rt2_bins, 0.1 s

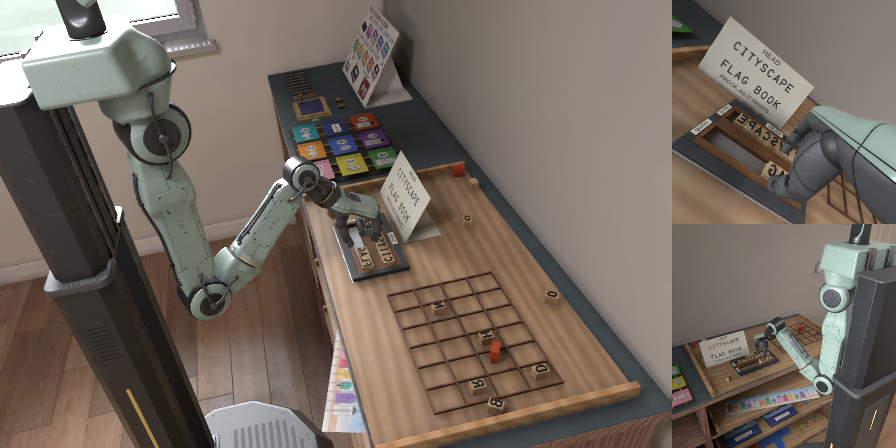R 463 125 909, 0 0 -100, 100 2 0, 26, tips 20 25 149, 20 87 150, 8 53 85, -13 50 76. Base. Camera 280 -1024 1802, 9 81 -58, 98 -19 -12

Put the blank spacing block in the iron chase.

0 136 132 144 125 128 137 207 128 129 128 128 128 128 128 128 128 128 128 128 128 128 128
